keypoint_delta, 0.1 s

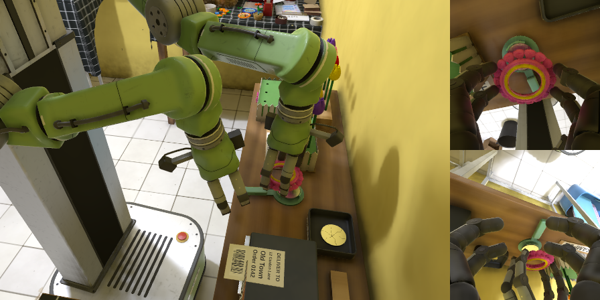R 9 476 415, 24 96 12, -28 -5 96, 48, tips 18 -32 131, 18 32 130, -18 32 131, -18 -32 130. L 121 487 468, -1 100 1, -45 1 -89, 71, tips 18 43 147, 18 -43 146, -18 -45 147, -18 45 147. Base. Camera 1313, 0 67 74, 100 0 0

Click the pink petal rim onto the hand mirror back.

R500500500498500505501500496i500500500m500500500r500500500 L519526499510499511494500486t499469494i503545487m503547486r503454486 B500500500
